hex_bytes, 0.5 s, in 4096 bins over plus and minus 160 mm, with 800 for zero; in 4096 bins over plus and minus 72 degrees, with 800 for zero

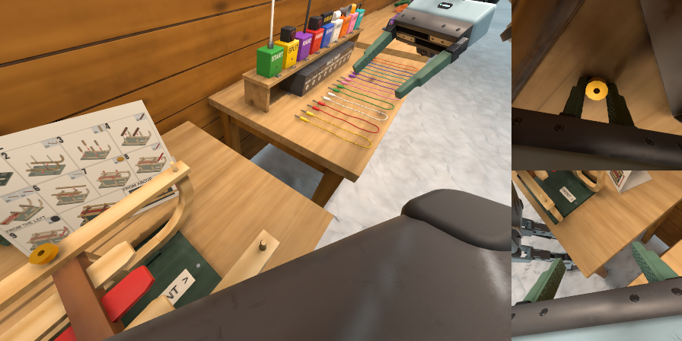R 230 144 334, -66 71 -25, -35 0 94, 96. L -717 501 143, 0 100 0, 98 0 -18, 29. Base. Head -20 52. Camera 514, 0 79 62, 100 0 0

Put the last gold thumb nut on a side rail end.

80080080080080080021780580D75A800800800FFF800800800800800
